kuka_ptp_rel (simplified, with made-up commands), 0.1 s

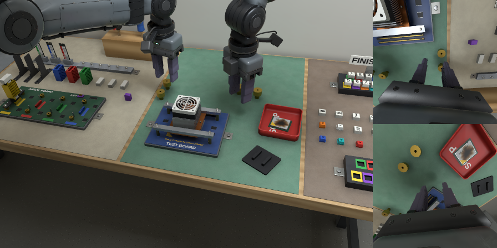R joints 49 24 -99 79 -56 -31 1, 366 -117 74, 0 0 -100, -67 -74 0, 38. L joints 3 2 -22 79 -19 -81 26, 401 96 82, -1 0 -100, 26 97 -1, 38. Torso joints 775. Base. Camera -335 -205 608, 70 24 -67, 28 -96 -6

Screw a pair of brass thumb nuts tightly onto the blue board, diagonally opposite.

R: PTP_REL {A1 1.63, A2 -0.94, A3 -1.55, A4 -3.61, A5 0.93, A6 3.35, A7 -8.01}
L: PTP_REL {A1 0.99, A2 -0.99, A3 0.87, A4 -2.20, A5 4.87, A6 0.66, A7 4.58}
